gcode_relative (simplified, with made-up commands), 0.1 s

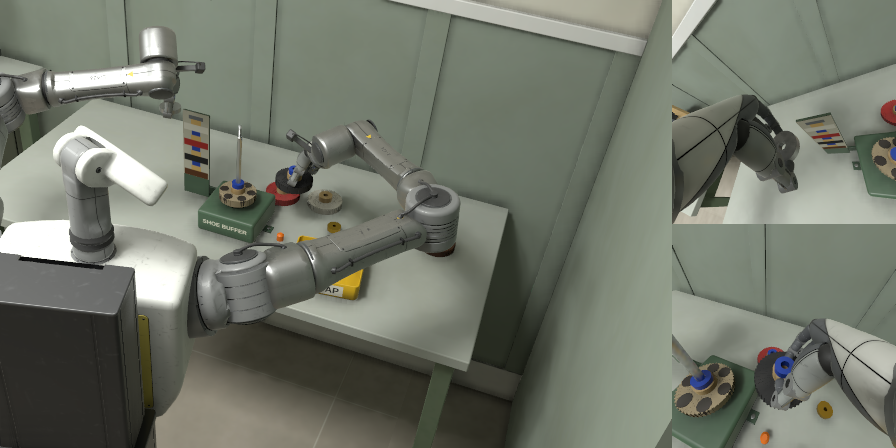R 698 -273 888, 10 46 -88, 98 -22 0, 16, tips 16 28 122, 18 71 123, 7 49 68, -11 47 60. L 703 27 1029, 0 0 -100, -98 -20 0, 26, tips 15 -20 122, 17 -78 124, 7 -49 68, -11 -47 60. Base. Camera -850 -347 1929, 80 -2 -60, 5 -99 10

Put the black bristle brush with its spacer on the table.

T1 G91 G1 X0.5 Y-6.2 Z-22.8 A0.1 B0.0 C-2.4 S0.7
T2 G91 G1 X0.0 Y0.0 Z0.0 A0.0 B0.0 C0.0 S11.7
